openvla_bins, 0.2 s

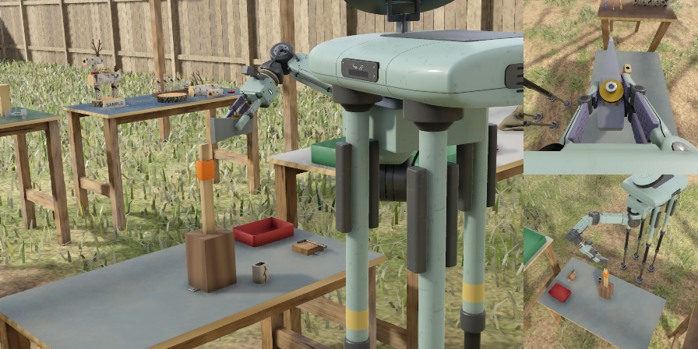R -70 -137 2005, -53 76 -38, -70 -14 70, 32. Base. Camera 784, -4 -97 -24

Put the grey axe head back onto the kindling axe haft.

116 129 124 127 128 129 0 128 128 128
